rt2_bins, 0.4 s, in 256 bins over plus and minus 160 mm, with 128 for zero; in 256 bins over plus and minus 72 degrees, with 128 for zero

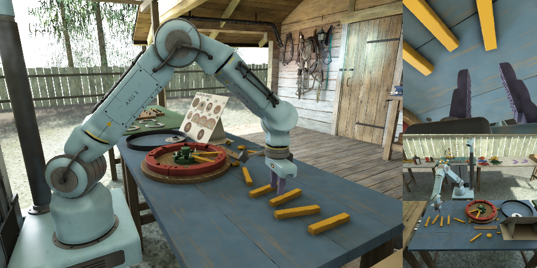R 561 -181 88, 0 0 -100, -29 -96 0, 33. Base. Camera 96 -670 413, 42 87 -25, 90 -44 -3

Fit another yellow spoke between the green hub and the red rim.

0 129 118 120 128 128 131 139 128 128 128
